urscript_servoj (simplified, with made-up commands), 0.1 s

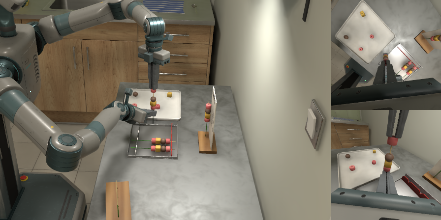R joints 76 47 -92 121 -149 30 50, 638 -28 60, 54 72 -43, 80 -60 0, 2. L joints 110 9 -96 77 110 -91 120, 638 -28 193, 0 -1 -100, 80 -60 1, 7. Torso joints 577. Base. Camera 695 -1573 1005, 0 86 -51, 100 2 3
right: servoj([1.3206, 0.8132, -1.5982, 2.1117, -2.5930, 0.5168, 0.8694])
right: rq_move(252)
left: servoj([1.9184, 0.1535, -1.6840, 1.3398, 1.9148, -1.5865, 2.0981])
left: rq_move(242)
set_torso([0.577])
set_base([0.000, 0.000, 0.0000])

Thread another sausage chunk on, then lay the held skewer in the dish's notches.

right: servoj([1.3246, 0.8104, -1.6044, 2.1049, -2.5850, 0.5151, 0.8659])
right: rq_move(255)
left: servoj([1.8894, 0.1554, -1.6959, 1.3516, 1.8932, -1.5634, 2.1036])
left: rq_move(239)
set_base([0.000, 0.000, 0.0004])
